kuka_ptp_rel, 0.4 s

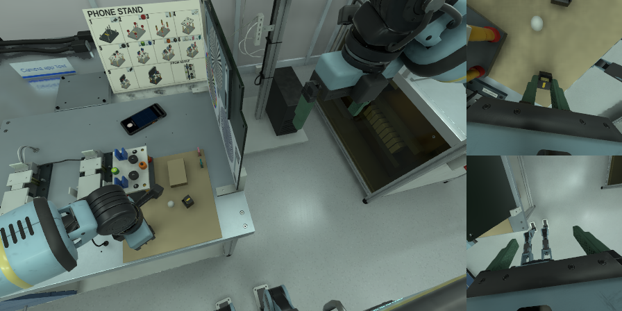R joints 108 39 -64 111 -75 115 -104, 393 -179 348, 0 0 -100, 0 -100 0, 110. L joints 97 55 -110 121 74 -71 0, 367 249 35, 0 0 -100, -94 -35 0, 25. Torso joints 492. Base. Camera 195 80 655, 46 -18 -87, -30 -95 4

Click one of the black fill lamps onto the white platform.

R: PTP_REL {A1 0.13, A2 0.03, A3 0.09, A4 0.12, A5 0.12, A6 0.05, A7 0.13}
L: PTP_REL {A1 2.72, A2 0.46, A3 -0.63, A4 1.23, A5 1.81, A6 -0.70, A7 0.11}
L: GRIP(16.9)
